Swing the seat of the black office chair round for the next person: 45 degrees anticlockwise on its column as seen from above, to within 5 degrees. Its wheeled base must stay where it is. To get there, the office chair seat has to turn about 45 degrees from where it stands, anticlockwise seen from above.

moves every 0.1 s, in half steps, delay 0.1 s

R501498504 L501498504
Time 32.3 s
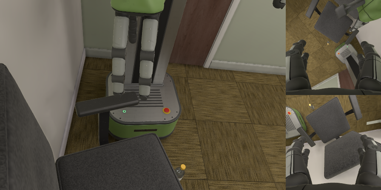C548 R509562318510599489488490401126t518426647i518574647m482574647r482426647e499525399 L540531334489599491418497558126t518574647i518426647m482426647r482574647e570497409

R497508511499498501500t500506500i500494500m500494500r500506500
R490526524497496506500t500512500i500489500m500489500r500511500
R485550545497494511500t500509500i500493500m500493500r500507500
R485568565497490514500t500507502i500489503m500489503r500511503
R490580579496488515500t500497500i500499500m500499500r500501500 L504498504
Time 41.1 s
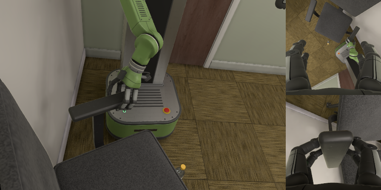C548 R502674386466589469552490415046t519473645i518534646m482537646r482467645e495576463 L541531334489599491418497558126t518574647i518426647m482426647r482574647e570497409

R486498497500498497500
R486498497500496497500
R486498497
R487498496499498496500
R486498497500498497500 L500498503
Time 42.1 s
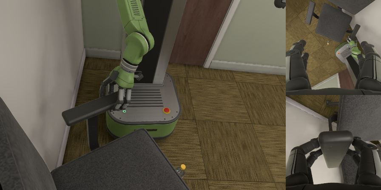C548 R496674384468589466559491420046t519472645i518534646m482537646r482467645e494576466 L541531334489599491418497558126t518574647i518426647m482426647r482574647e570497409

R487498496500498497500
R489498494500498497500
R487498493500498497500
R487498493500498497500
hold
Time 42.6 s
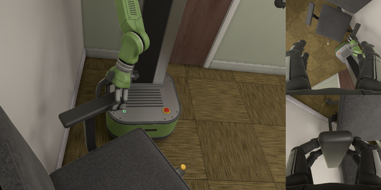C548 R493674383470589465562491422046t519472645i518534646m482537646r482467645e493576467 L541531334489599491418497558126t518574647i518426647m482426647r482574647e570497409

R496498496500500497500
hold
hold
R492498494500498497500
R480498491500494497500
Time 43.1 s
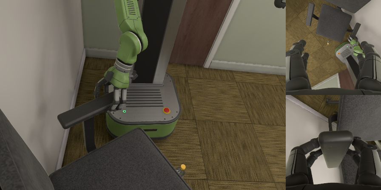C548 R492674383470589465563491423046t519473645i518534646m482537646r482467645e493576467 L541531334489599491418497558126t518574647i518426647m482426647r482574647e570497409

R466498482500488497500
R457498478500484497500
R445498469501478496500
R438500462501474496500
R436500457500472497500
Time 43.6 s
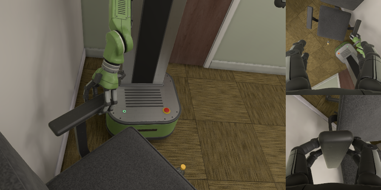C548 R483674378477589461574491433046t519473645i518534646m482537645r482467645e494576468 L541531334489599491418497558126t518574647i518426647m482426647r482574647e570497409

R437500452500472497500m500461488r500538487
R439500448500472497500
R441498445500472497500
R450498448500476497500
R461498454500480497500
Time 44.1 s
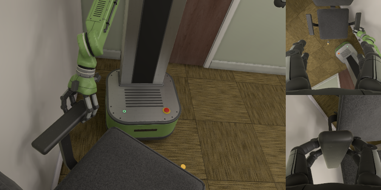C548 R467674367487589456588490454046t519472645i518534646m482537645r482466645e493576458 L541531334489599491418497558126t518574647i518426647m482426647r482574647e570497408

R474498464500486497500
R482498473501490499500
R492498483
hold
hold
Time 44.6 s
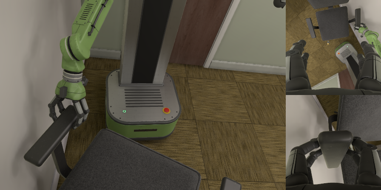C548 R462674360492589455593491464046t519472645i518534646m482537645r482466645e489576450 L541531334489599491418497558126t518574647i518426647m482426647r482574647e570497409

hold
Rt500518494i500471491m500470492r500530491
Rt500506499i500489499m500489499r500511499
R504496496t500499500i500500501m500500501r500500501
Ri500501500m500501500r500499500
Rt500500499i500502500m500502500
R501498496500500497500t500500499i500502500m500503500r500500499
R501496499t500495500i500506499m500506500r500497500 L503498503
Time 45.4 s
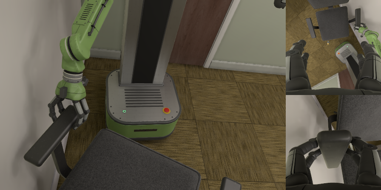C548 R462674360492589455593490463052t519468646i518535647m482538646r482462646e489575449 L541531334489599491418497558126t518574647i518426647m482426647r482574647e570497409

Rt499486501i500511500m500511501r500490501
Rt499478501i500515500m500515501r500482501
R503496503t500479500i500517500m500517500r500481500
R504486504t500485500i500515500m500515500r500486500
R506476506t500493500m500508500r500494500
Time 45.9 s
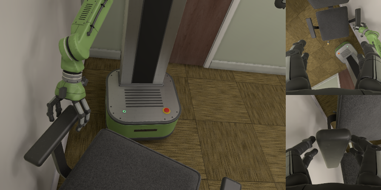C548 R462673360493589455593489464088t518447646i518551647m482554647r482446647e489575449 L541531334489599491418497558126t518574647i518426647m482426647r482574647e570497409

R508460506m500502499
R514444500
R526428492m500499500
R534420481
R540418472
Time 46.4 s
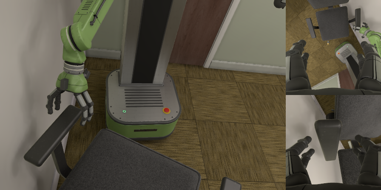C548 R465662360493589455593489464104t518440646i518560647m482560646r482440646e491575455 L541531334489599491418497558126t518574647i518426647m482426647r482574647e570497409

R543422470
R537436472
R529456478
R516476488
R507490496
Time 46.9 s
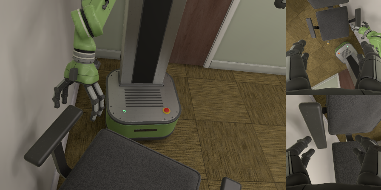C548 R474645353493589455593490464105t518440646i518560647m482560647r482440646e492572455 L541531334489599491418497558126t518574647i518426647m482426647r482574647e570497409

hold
hold
hold
hold
hold
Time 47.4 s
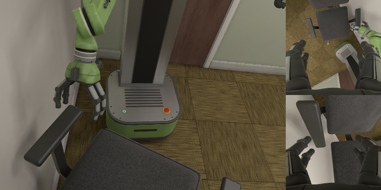C548 R475644352493589455593489464105t518440646i518560647m482560647r482440646e492572455 L541531334489599491418497558126t518574647i518426647m482426647r482574647e570497409

hold
hold
hold
hold
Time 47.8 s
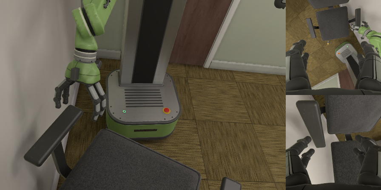C548 R475644352493589455593489464105t518440646i518560647m482560647r482440646e492572455 L541531334489599491418497558126t518574647i518426647m482426647r482574647e570497409

hold
hold
hold
hold
hold
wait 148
done
